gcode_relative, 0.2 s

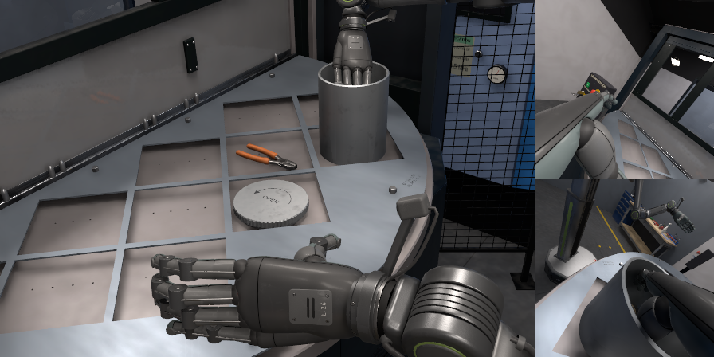R 380 -746 124, 4 -3 -100, 14 99 -3, 109, tips 7 20 150, 22 149 125, 4 143 128, -14 150 122, -33 143 106. L 692 55 334, 30 -90 -31, -95 -26 -15, 114, tips 17 43 125, 25 -154 125, 5 -155 126, -15 -155 122, -37 -150 98. Camera 690 589 758, -5 -85 -53, -99 9 -6

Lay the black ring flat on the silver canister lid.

T1 G91 G1 X-0.4 Y-5.5 Z-0.7 A0.0 B0.0 C0.0 S114.2
T1 M100 (thumb) 5.6 -1.3 -3.4
T1 M100 (index) 0.5 0.9 -0.7
T1 M100 (middle) 0.4 2.7 -1.3
T1 M100 (ring) -0.5 1.6 -1.1
T2 G91 G1 X0.0 Y-0.2 Z0.0
